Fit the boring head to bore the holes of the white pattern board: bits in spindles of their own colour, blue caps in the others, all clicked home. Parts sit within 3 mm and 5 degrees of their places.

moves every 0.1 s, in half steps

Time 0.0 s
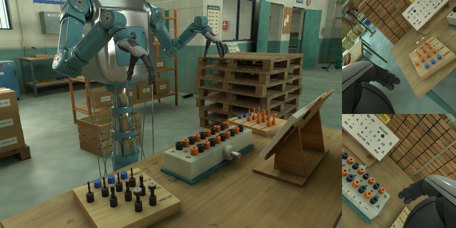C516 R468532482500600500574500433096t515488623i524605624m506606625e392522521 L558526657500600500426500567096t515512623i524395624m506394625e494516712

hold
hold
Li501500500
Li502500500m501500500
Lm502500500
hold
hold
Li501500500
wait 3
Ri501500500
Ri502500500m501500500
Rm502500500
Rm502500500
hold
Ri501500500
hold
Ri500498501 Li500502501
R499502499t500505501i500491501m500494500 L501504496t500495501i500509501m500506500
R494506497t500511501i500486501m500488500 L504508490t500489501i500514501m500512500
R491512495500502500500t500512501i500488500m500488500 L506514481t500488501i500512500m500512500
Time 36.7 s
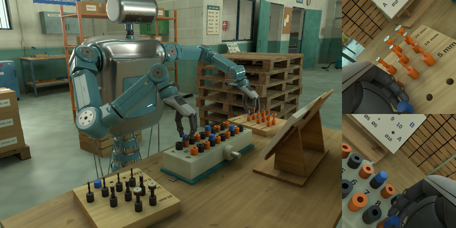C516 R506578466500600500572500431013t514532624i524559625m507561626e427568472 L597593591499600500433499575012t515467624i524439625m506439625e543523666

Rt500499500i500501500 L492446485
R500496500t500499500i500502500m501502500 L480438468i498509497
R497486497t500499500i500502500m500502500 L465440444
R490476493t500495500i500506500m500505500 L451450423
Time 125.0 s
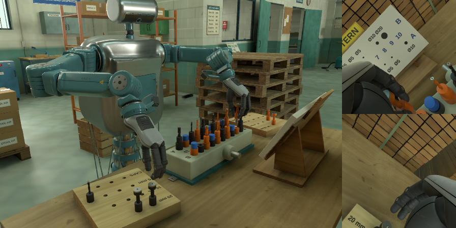C516 R482577401500600500552500414029t515525624i524569626m506568625e402527450 L556571495500600500428500570010t516466624i524440625m506441625e556523584

R498518493500500500500 L500518500
hold
L500502500
hold
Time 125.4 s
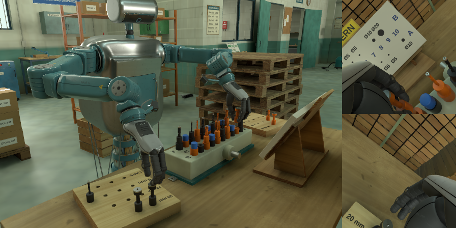C516 R482580400500600500552500414029t515525624i524569626m506568625e402528451 L556573495500600500428500570010t516466624i524440625m506441625e556524584

R500502500 Lt501481493i498511497m500509496
R500520500 L499500501t502475489i498514495m499512494
R500542500 L497504503t503474489m499513494
R500558500 L499510501t503473488i497515494m499514493
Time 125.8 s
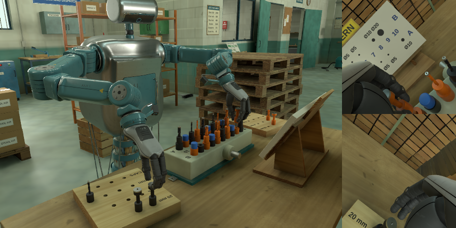C516 R482584400500600500552500414029t515525624i524569626m506568625e402529451 L556574496500600500428500570009t515465623i525440625m505441625e556524584

R499560499 L500512500t503474489
R500550500e506512503 L500512500
R500536500 L500512500
R500518500
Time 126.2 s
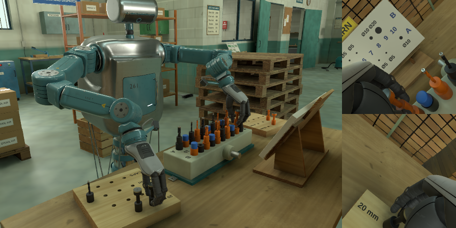C516 R482594400500600500552500414029t515525624i524569626m506568625e404533451 L556576495500600500428500570009t515465624i524440625m505442624e556525584

hold
hold
hold
Rt500505500i500493499m500496500 L500516500
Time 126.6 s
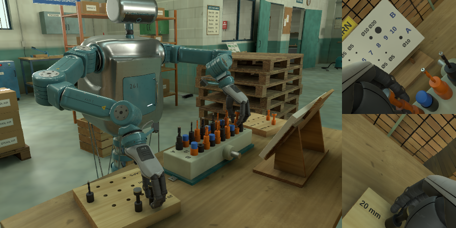C516 R481595400500600500552500414028t515525624i524569626m506568625e404533451 L556576495500600500428500570009t515465624i524440625m505442624e556525584

L500526500
R501500499i500494499m500496500 L499530501
Rt500504500i500497500m500496500 L499528501
Rm500496500 L500528500
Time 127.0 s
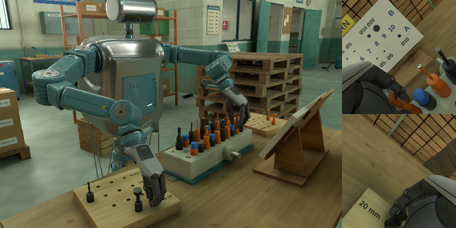C516 R481595400500600500552500414016t516531624i524561625m506563625e404533451 L556579496500600499428501570009t515465624i524441625m505442624e556527584

Rt500499500i500501500m500501500 Lm501512495
Rt500508498i499496499m500497499 L500512500
Rt501519494i498490497m500492497 L500506500
Rt503527489i498486495m499487494 L500500500
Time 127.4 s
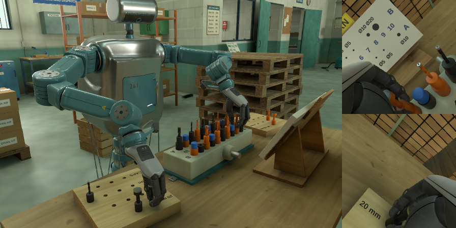C516 R482595400500600500552500414011t515534624i523560625m506560624e404533451 L556579496500600500428500569009t516466624i524441625m506442625e556527584

Rt503524490m499489495 L499496499
Rt502520493i498489497m500491497 L499496499
Rt502516494i498491497m500493497
hold
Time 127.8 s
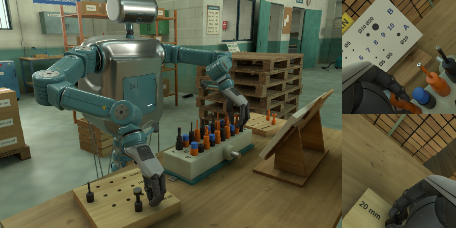C516 R482595400500600500552500414010t515534624i524559625m506560624e404533451 L556579496500600500428500569009t516466624i524441625m506442625e556527584

Rt502512496i499494498m500495498
R500500500 Lt502479492i498511496m500510495
R500488500t502515495i499492497m500494497 Lt501493498i499504499m500503499
R500474500 Lt500501500i500499500m500499500
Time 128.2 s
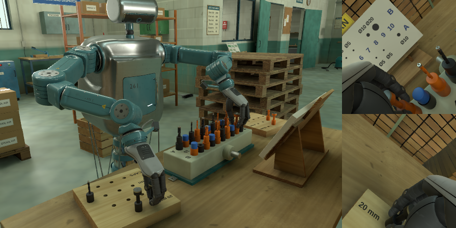C516 R482594400500600500552500414010t516534623i524559625m506560624e404533451 L556579496500600500428500570011t516467624i524440625m506442625e556527584

R503462506m500493497 Lt500501500i500499500
R509458514 L500496500t500501500i500498500m500498500
R518454530500498500500 L500482500t500502500i500498500m500498500
R531452547500494500500 L501462501t500505500i500495500m500494500
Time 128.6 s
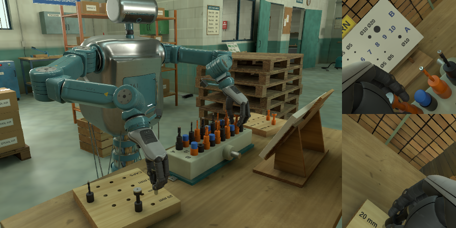C516 R484585404500600500553500415010t516534623i524559625m506560624e403530451 L556576495500600500428500570016t515469624i524437625m506438625e556526584

R538454559500492500500 L503436506t500507500i500494500m500492500e504462501
R544458567500492500500 L506418508t500505500i499495500m500494500e506452508
R544462570501490501500 L514410518t500502500e508452515
R546464569501488501500e525484499 L520416529e510458528
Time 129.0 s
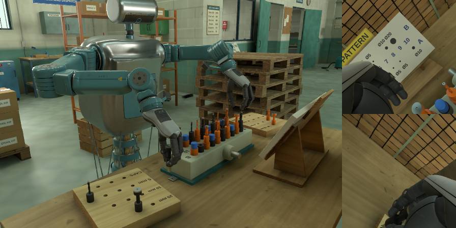C516 R494576418500600500558500419010t516534623i524559625m506560624e406528450 L558559498500600500428500570028t515475624i524432625m506432625e557517586

R547468570500488500500e528484499 L532438542
R546470571500488500500 L541460553
R546472571500488500500 L551484568
R547474573501488499500 L559494578
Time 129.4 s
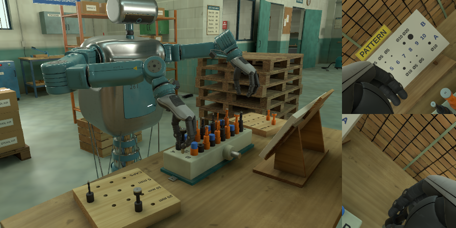C516 R502570431500600500564500424010t516534623i524559625m506560624e413525450 L566551508500600500428500570028t515475624i524432625m506432625e561514597

R549476574501490499500 L561504585
R547482573501490501500 L561510585e508508586
R546492569501490501500 L560512582e503504586
R541504565500492500500 L558512579
